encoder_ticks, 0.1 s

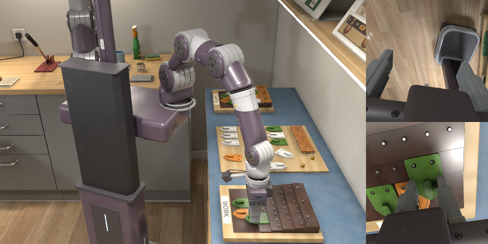R joints 124 37 44 71 0 28 -54, -170 -536 44, 0 0 -100, -94 -35 0, 30. L joints 32 23 -4 117 0 44 -32, 363 377 263, 0 0 -100, 0 -100 0, 94. Torso joints 853. Base. Camera -1066 -698 849, 81 35 -47, 39 -92 -3
3454,2468,2545,2858,2048,2370,1434,30,2412,2305,2005,3382,2050,2547,1682,94,853,0,0,2048

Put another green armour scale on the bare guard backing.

3452,2420,2541,2888,2048,2393,1437,30,2412,2306,2005,3381,2050,2547,1682,94,853,0,0,2048
